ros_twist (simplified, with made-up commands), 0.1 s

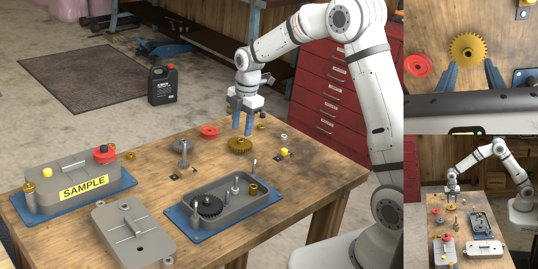R 600 85 80, 0 0 -100, -97 -25 0, 44. Base. Camera -397 703 746, 77 -37 -51, -40 -91 6

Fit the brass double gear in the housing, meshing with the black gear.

twist: {linear: {x: 0.004, y: -0.002, z: -0.021}, angular: {x: 0.00, y: 0.00, z: 0.00}}
gripper: {position: 0.044}
cmd_vel: {linear: {x: 0.000, y: 0.000}, angular: {z: 0.00}}
